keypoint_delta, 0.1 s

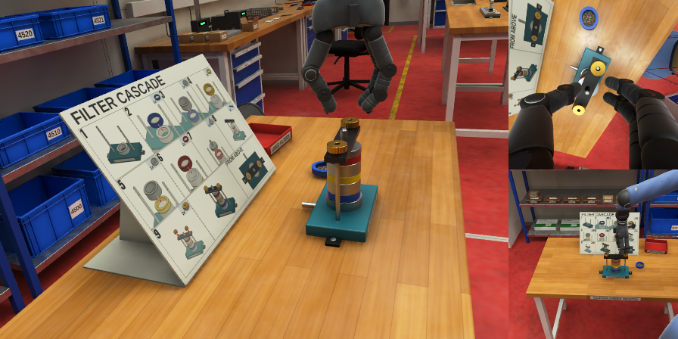R 141 207 715, 0 100 0, 100 0 -1, 38, tips 0 -31 177, 15 29 178, -15 29 178. Base. Camera 1254, -4 41 91, 100 9 0

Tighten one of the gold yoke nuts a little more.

R505500513508501478491501521t500500500i500500500m500500500 B500500500
